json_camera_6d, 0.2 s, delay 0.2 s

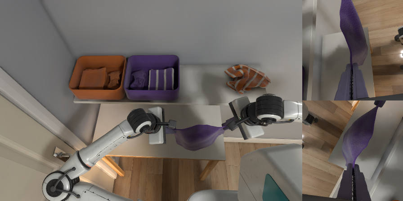R 292 99 792, -9 30 95, -30 -92 27, 3. L 89 125 851, 49 24 84, 4 95 -30, 3. Base. Camera 1923, -8 -51 -86
{"right": {"position": [0.292, 0.099, 0.792], "rotation": [-0.950, 0.260, -0.174, -0.299, -0.916, 0.266], "gripper": 0.003}, "left": {"position": [0.089, 0.125, 0.851], "rotation": [0.873, -0.177, -0.455, 0.039, 0.954, -0.296], "gripper": 0.003}, "base": [0.000, 0.000, 0.000]}

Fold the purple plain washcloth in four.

{"right": {"position": [0.288, 0.113, 0.809], "rotation": [-0.995, 0.035, -0.092, -0.059, -0.962, 0.267], "gripper": 0.005}, "left": {"position": [0.072, 0.117, 0.844], "rotation": [0.923, -0.087, -0.375, -0.021, 0.962, -0.274], "gripper": 0.005}, "base": [0.000, 0.000, 0.000]}
